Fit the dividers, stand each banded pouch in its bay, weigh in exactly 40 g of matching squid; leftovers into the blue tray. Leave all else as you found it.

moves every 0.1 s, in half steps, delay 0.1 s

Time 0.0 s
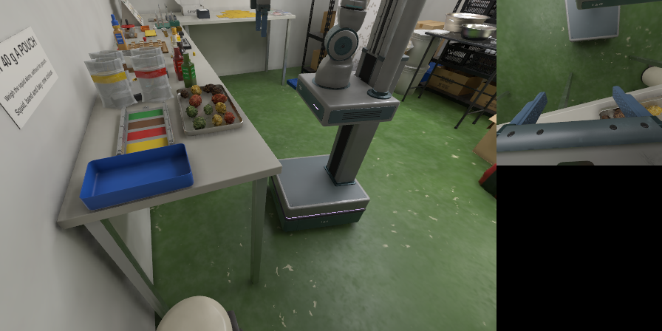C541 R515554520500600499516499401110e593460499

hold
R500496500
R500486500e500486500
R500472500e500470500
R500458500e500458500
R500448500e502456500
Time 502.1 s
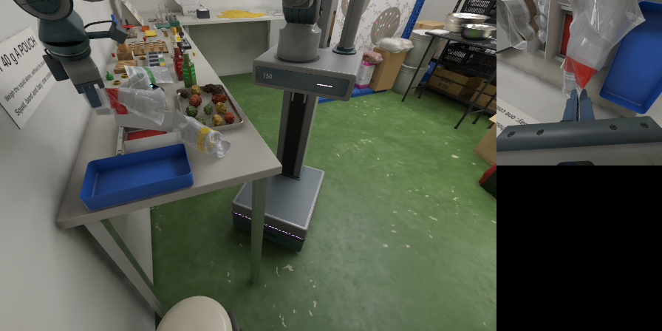C541 R416559369476593527559536428002e509487388

R570470500469504525500
R572470501469504525500
R572468501469504525500
R572468501469504525500
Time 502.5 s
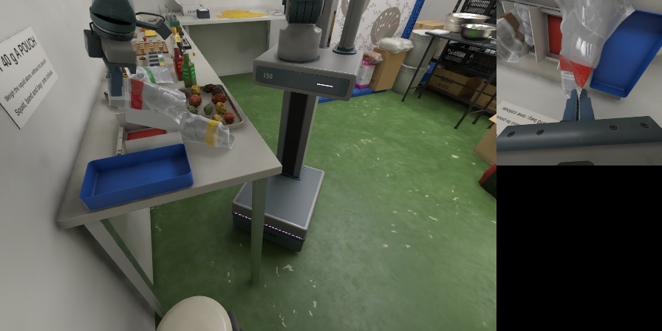C541 R430553369460591507551529419002e532469390

R571472503468504524500
R571476505469504525500
R570484507471506526500
R567492508475506527500
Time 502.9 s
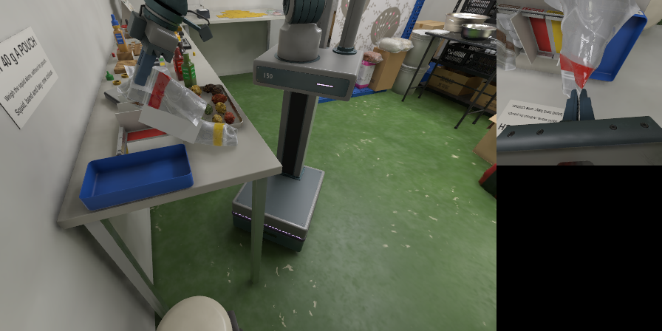C541 R445547370444582489545519413002e550454401

R566500512478508530500
R565506515481510534500
R568514519483510534500e566512505
R567520520483510534500e566524494
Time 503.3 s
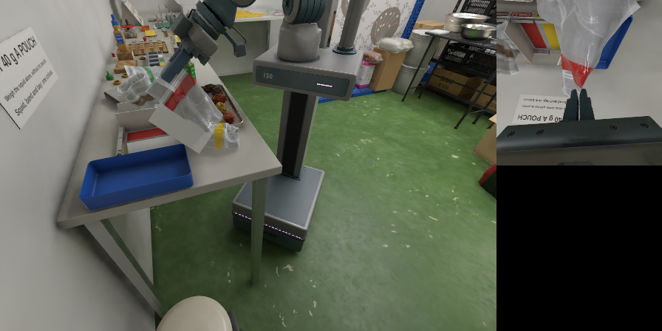C541 R459546373428566481536513408002e563450408

R564522524482510536500e575542483
R564522522482510536500e589564473
R569522521485510535500e601580475
R568524525483510534500
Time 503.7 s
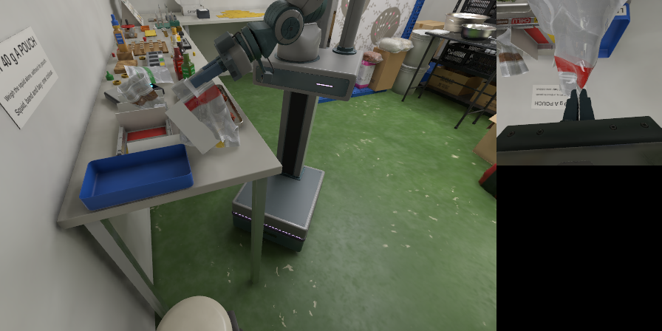C541 R472550377412543479527510404002e578458405

R567524527483510534500
R568522525483510534500
R564520524484510532500
R556518523485510529500
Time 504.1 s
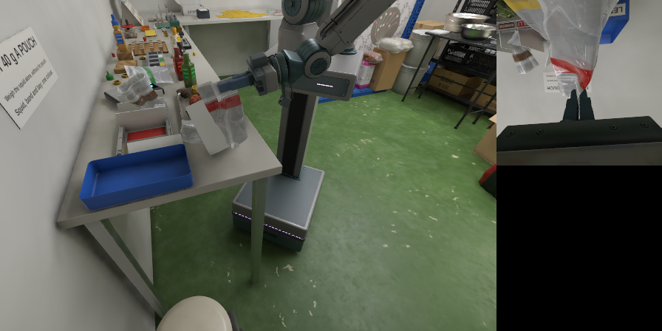C541 R486554382403518482519504402002e599477403

R532512516
R511506506498504506500
hold
hold
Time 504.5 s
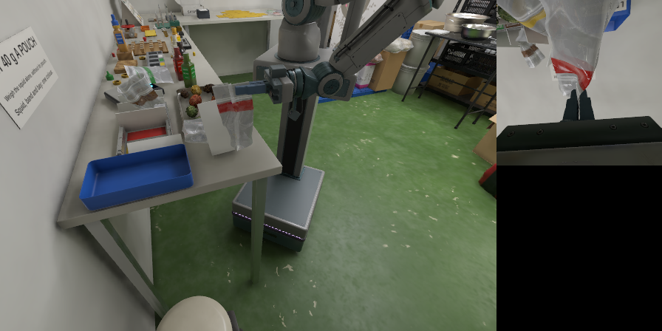C541 R494556385401504486514500401002e608487404

R500500500
hold
hold
hold
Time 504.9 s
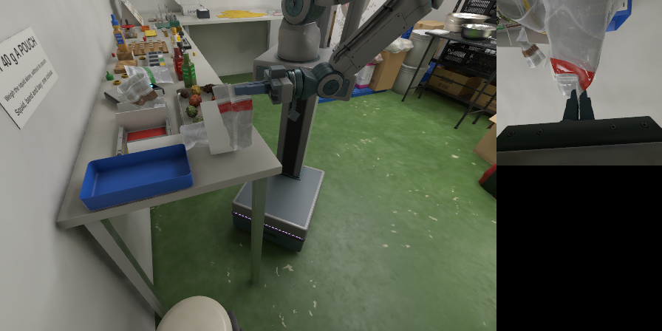C541 R493556385401504486514500401002e607487404

hold
hold
hold
hold
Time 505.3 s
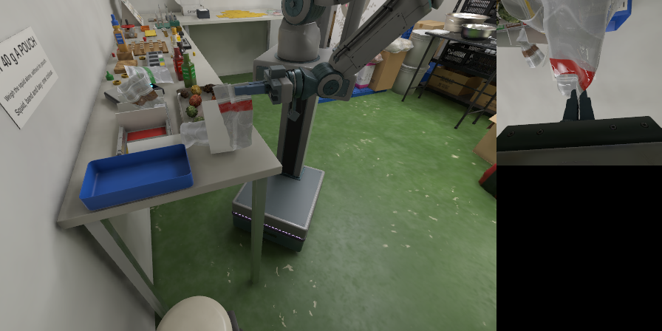C541 R493556385401504486514500401002e607487404

hold
hold
hold
hold
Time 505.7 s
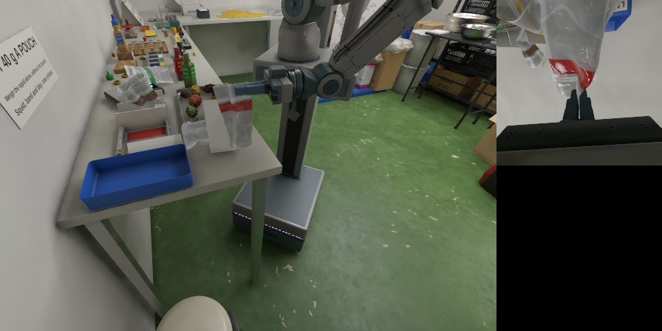C541 R493556385401504486514500401002e607487404

hold
hold
hold
hold
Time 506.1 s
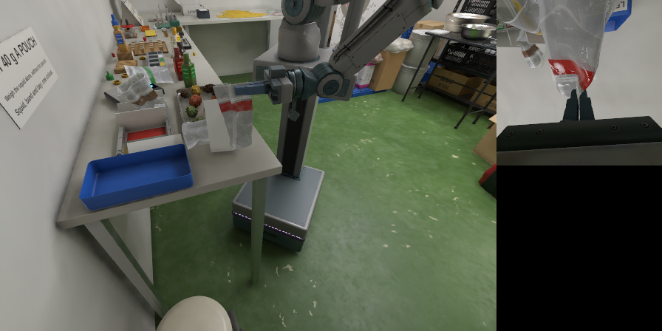C541 R493556385401504486514500401002e607487404

hold
hold
hold
hold
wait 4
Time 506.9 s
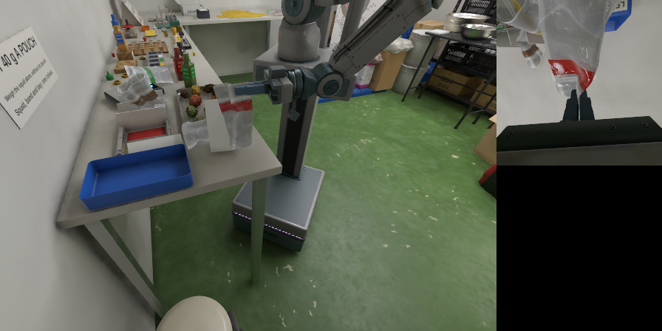C541 R493556385401504486514500401002e607487404

hold
hold
hold
hold
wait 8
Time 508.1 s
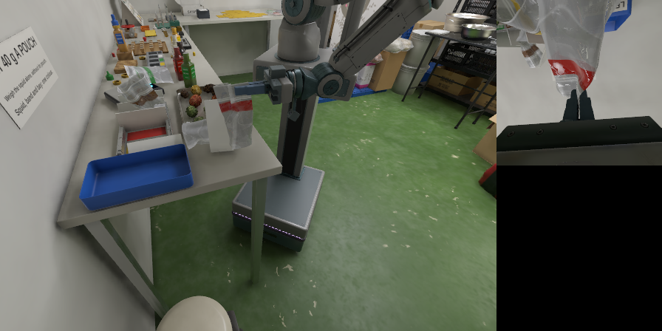C541 R493556385401504486514500401002e607487404

hold
hold
hold
hold
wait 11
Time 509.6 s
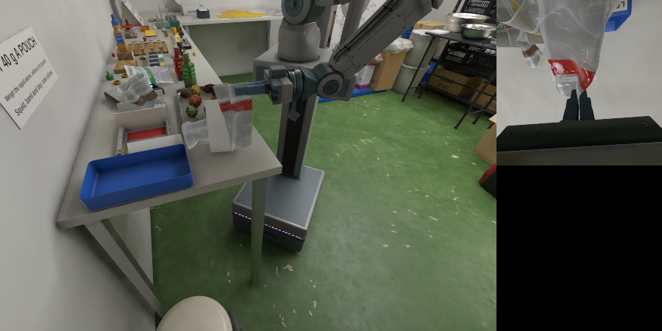C541 R493556385401504486514500401002e607487404

hold
hold
hold
hold
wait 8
